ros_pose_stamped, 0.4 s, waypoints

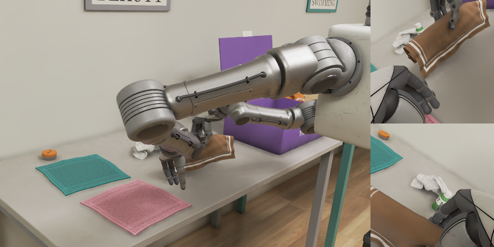R 601 11 118, 0 6 -100, 100 -7 0, 14, tips 16 36 134, 25 67 135, 7 65 134, -12 67 130. L 487 218 72, -21 -19 -96, -87 48 10, 32, tips 15 -26 134, 25 -75 135, 7 -75 135, -11 -75 131. Base. Camera -357 1099 667, 66 -69 -31, -71 -71 7
right_pose: {position: {x: 0.6014, y: 0.0110, z: 0.1182}, orientation: {x: -0.731, y: -0.682, z: -0.020, w: 0.021}}
right_gripper: {position: 0.0138}
right_thumb: {thumb_x: 0.0162, thumb_y: 0.0359, thumb_z: 0.1337}
right_index: {index_x: 0.0251, index_y: 0.0670, index_z: 0.1352}
right_middle: {middle_x: 0.0066, middle_y: 0.0646, middle_z: 0.1344}
right_ring: {ring_x: -0.0118, ring_y: 0.0666, ring_z: 0.1305}
left_pose: {position: {x: 0.4874, y: 0.2181, z: 0.0720}, orientation: {x: 0.511, y: -0.847, z: 0.027, w: 0.142}}
left_gripper: {position: 0.0321}
left_thumb: {thumb_x: 0.0146, thumb_y: -0.0263, thumb_z: 0.1341}
left_index: {index_x: 0.0251, index_y: -0.0746, index_z: 0.1354}
left_middle: {middle_x: 0.0068, middle_y: -0.0746, middle_z: 0.1350}
left_ring: {ring_x: -0.0110, ring_y: -0.0750, ring_z: 0.1309}
base: {forward: 0.0000, left: 0.0000, turn_left: 0.000}

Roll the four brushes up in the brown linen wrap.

right_pose: {position: {x: 0.6012, y: 0.0108, z: 0.1183}, orientation: {x: -0.731, y: -0.682, z: -0.021, w: 0.020}}
right_gripper: {position: 0.0006}
right_thumb: {thumb_x: 0.0173, thumb_y: 0.0535, thumb_z: 0.1282}
right_index: {index_x: 0.0239, index_y: 0.0564, index_z: 0.1320}
right_middle: {middle_x: 0.0063, middle_y: 0.0613, middle_z: 0.1330}
right_ring: {ring_x: -0.0118, ring_y: 0.0659, ring_z: 0.1301}
left_pose: {position: {x: 0.4873, y: 0.2180, z: 0.0721}, orientation: {x: 0.511, y: -0.847, z: 0.027, w: 0.142}}
left_gripper: {position: 0.0328}
left_thumb: {thumb_x: 0.0149, thumb_y: -0.0261, thumb_z: 0.1342}
left_index: {index_x: 0.0250, index_y: -0.0741, index_z: 0.1354}
left_ring: {ring_x: -0.0110, ring_y: -0.0751, ring_z: 0.1309}
base: {forward: 0.0000, left: 0.0001, turn_left: 0.000}
